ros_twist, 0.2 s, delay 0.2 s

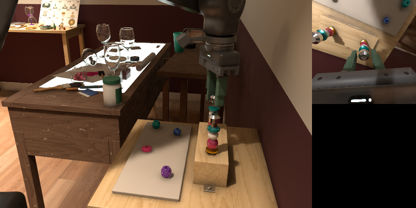R 599 264 944, 0 0 -100, -24 97 0, 35. Camera 435 -389 1204, 3 92 -38, 100 -3 0

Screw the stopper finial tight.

twist: {linear: {x: 0.003, y: -0.002, z: 0.001}, angular: {x: -0.01, y: 0.00, z: 0.03}}
gripper: {position: 0.010}
